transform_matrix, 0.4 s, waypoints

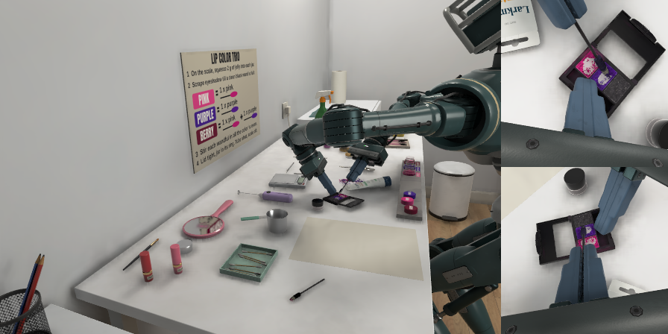R 301 278 61, 6 77 -64, 100 -9 -1, 2. L 336 332 24, -50 -27 -82, -47 88 0, 0. Base. Camera -275 1166 458, 73 -60 -32, -65 -76 -5
right matrix: 0.072 0.995 0.064 0.301 0.637 -0.095 0.765 0.278 0.768 -0.014 -0.641 0.061; gripper: 0.002
left matrix: -0.725 -0.471 -0.502 0.336 -0.386 0.882 -0.269 0.332 0.570 -0.002 -0.822 0.024; gripper: 0.000
base: 0.000 0.000 0.000

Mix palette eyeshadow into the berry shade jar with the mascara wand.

right matrix: 0.072 0.995 0.063 0.302 0.639 -0.095 0.764 0.278 0.766 -0.015 -0.643 0.060; gripper: 0.000
left matrix: -0.725 -0.472 -0.502 0.335 -0.389 0.882 -0.266 0.333 0.569 0.002 -0.822 0.018
